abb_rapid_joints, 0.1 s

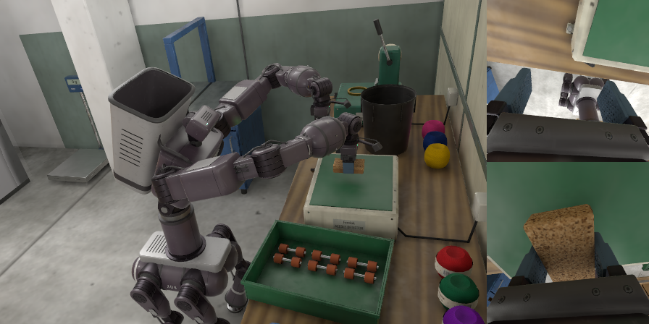R joints 131 26 -89 53 -70 89 -126, 785 76 191, 0 0 -100, -1 -100 0, 61. L joints 128 86 -85 105 -71 93 47, 658 293 243, 0 0 -100, -1 -100 0, 94. Torso joints 127. Camera 912 -1259 1031, -33 80 -51, 94 30 -14
T_ROB_R: MoveAbsJ [131.4,26.2,-89.1,53.3,-70.5,89.3,-125.5], vmax, fine, tool0;
T_ROB_R: g_MoveTo 61.1;
T_ROB_L: MoveAbsJ [128.0,85.8,-85.0,105.2,-70.7,93.1,47.0], vmax, fine, tool0;
T_ROB_L: g_MoveTo 94.0;
Set_torso [126.7];

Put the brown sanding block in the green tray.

T_ROB_R: MoveAbsJ [131.0,33.2,-88.8,61.5,-70.7,88.8,-124.1], vmax, fine, tool0;
T_ROB_R: g_MoveTo 51.6;
T_ROB_L: MoveAbsJ [128.0,85.9,-85.0,105.3,-70.7,93.1,47.0], vmax, fine, tool0;
